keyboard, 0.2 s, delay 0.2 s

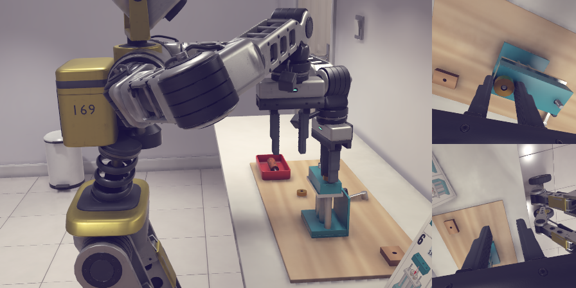R 121 289 924, 0 100 0, -100 0 -5, 36. L 240 423 1140, 0 100 0, -20 0 98, 31. Base. Camera 581, -1 29 96, 100 3 0

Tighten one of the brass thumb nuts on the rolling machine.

L> f1 q26
